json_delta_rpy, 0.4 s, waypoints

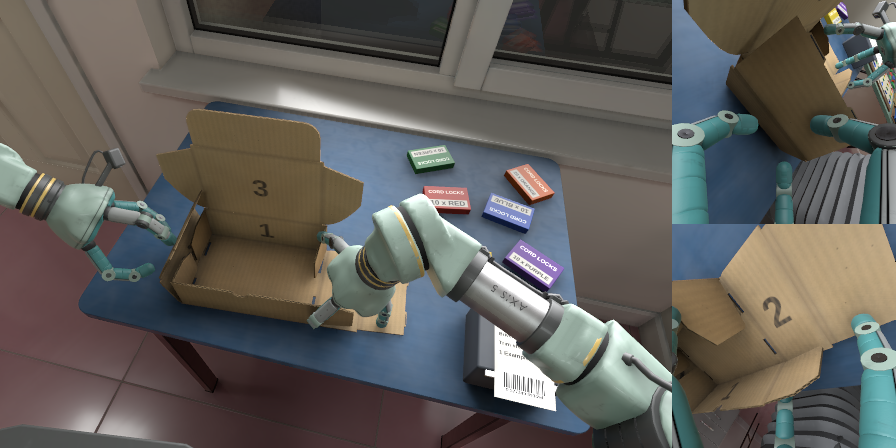R 462 -199 45, 10 33 -94, -92 -32 -21, 133, tips 0 -105 133, 71 41 147, -30 19 148. L 505 73 85, 3 -77 -64, -12 -64 76, 59, tips 0 38 139, 33 -18 139, -33 -19 139. Base. Camera 194 -214 620, 58 4 -81, 10 -99 2

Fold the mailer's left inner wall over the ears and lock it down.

{"right": {"position": {"x": -3.9, "y": 1.6, "z": -17.7}, "rotation": {"roll": 2.9, "pitch": 2.4, "yaw": -0.3}, "grip": 0.83, "thumb": {"thumb_x": 0.0, "thumb_y": 7.4, "thumb_z": 4.9}, "index": {"index_x": -8.4, "index_y": 0.7, "index_z": 2.7}, "middle": {"middle_x": 3.1, "middle_y": -3.2, "middle_z": -0.8}}, "left": {"position": {"x": -0.4, "y": -33.0, "z": -15.1}, "rotation": {"roll": 9.9, "pitch": -1.7, "yaw": 1.4}, "thumb": {"thumb_x": 0.0, "thumb_y": 0.1, "thumb_z": -1.0}, "index": {"index_x": 0.2, "index_y": -0.2, "index_z": 0.1}, "middle": {"middle_x": -0.1, "middle_y": 0.0, "middle_z": -0.1}}, "base": {"forward": 0.0, "left": -0.1, "turn_left": 0.0}}
